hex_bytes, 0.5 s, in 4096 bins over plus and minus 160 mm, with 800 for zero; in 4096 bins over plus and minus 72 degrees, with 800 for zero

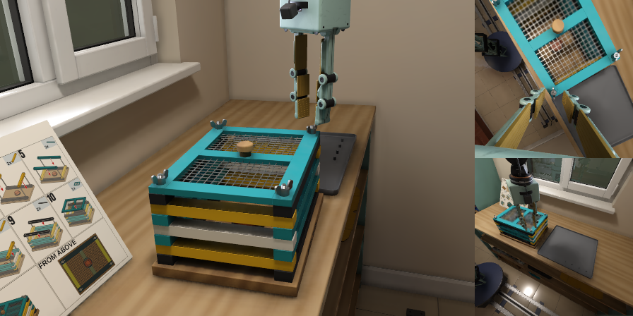R 145 263 924, 0 100 0, -56 0 83, 49. Base. Camera 492, -2 37 93, 100 5 0

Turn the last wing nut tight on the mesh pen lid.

8027FA4348097F98039A2800800800
